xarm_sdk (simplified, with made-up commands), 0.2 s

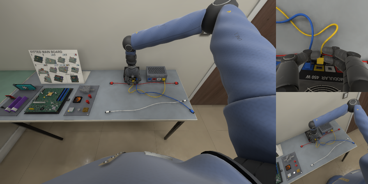R 735 38 841, -1 -1 -100, -3 100 -1, 5, tips 0 -15 159, 15 9 159, -15 15 162. Base. Camera 134 -4 1448, 63 0 -77, -1 -100 0
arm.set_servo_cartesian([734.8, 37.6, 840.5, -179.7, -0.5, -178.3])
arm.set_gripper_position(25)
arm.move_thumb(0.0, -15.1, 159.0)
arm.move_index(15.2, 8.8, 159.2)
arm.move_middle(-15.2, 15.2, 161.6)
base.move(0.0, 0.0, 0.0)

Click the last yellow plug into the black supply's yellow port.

arm.set_servo_cartesian([746.9, 37.1, 838.6, -179.3, -0.1, -178.8])
arm.set_gripper_position(0)
arm.move_thumb(0.0, -10.0, 156.3)
arm.move_index(15.2, 7.3, 158.5)
arm.move_middle(-15.2, 7.6, 158.2)
